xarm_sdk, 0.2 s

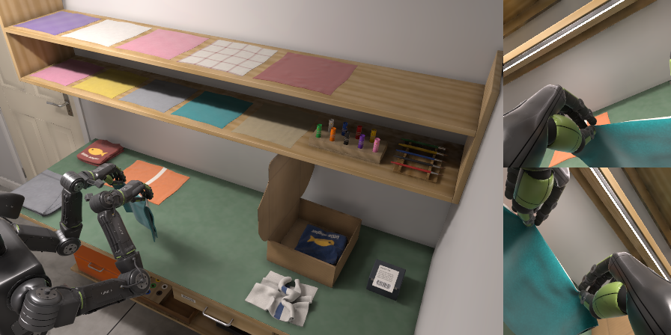R 543 42 327, 52 -1 -85, 79 37 48, 0, tips 17 47 121, 22 58 125, 4 57 124, -13 54 121, -28 56 109. L 540 195 331, 53 -2 -85, -80 -36 -49, 0, tips 16 -43 122, 22 -56 126, 4 -54 125, -12 -50 122, -27 -52 110. Base. Camera -84 -1146 1384, 59 57 -58, 70 -72 0
right.set_servo_cartesian([543.4, 42.2, 327.2, 150.7, 11.8, 108.7])
right.set_gripper_position(0)
right.move_thumb(16.6, 47.1, 121.3)
right.move_index(22.0, 58.2, 125.0)
right.move_middle(3.9, 56.9, 123.9)
right.move_ring(-12.7, 53.8, 121.3)
right.move_little(-27.6, 55.9, 108.9)
left.set_servo_cartesian([539.9, 194.7, 331.2, -150.1, -11.7, -72.4])
left.set_gripper_position(0)
left.move_thumb(15.5, -42.9, 122.3)
left.move_index(22.2, -56.0, 125.7)
left.move_middle(3.5, -53.6, 124.6)
left.move_ring(-12.2, -49.6, 121.9)
left.move_little(-27.4, -51.8, 109.6)
base.move(0.0, 0.0, 0.0)

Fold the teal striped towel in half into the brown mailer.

right.set_servo_cartesian([544.0, 42.3, 326.9, 150.8, 11.9, 108.8])
right.move_thumb(17.2, 57.7, 116.5)
right.move_index(20.8, 48.3, 121.3)
right.move_middle(4.3, 55.4, 122.8)
right.move_ring(-12.8, 53.7, 121.4)
left.set_servo_cartesian([540.7, 194.9, 331.1, -150.2, -11.8, -72.4])
left.move_thumb(17.1, -57.1, 116.3)
left.move_index(20.5, -43.5, 120.8)
left.move_middle(4.2, -50.7, 123.4)
left.move_ring(-12.2, -49.5, 122.0)
left.move_little(-27.3, -51.8, 109.6)
base.move(16.6, -59.5, 2.9)
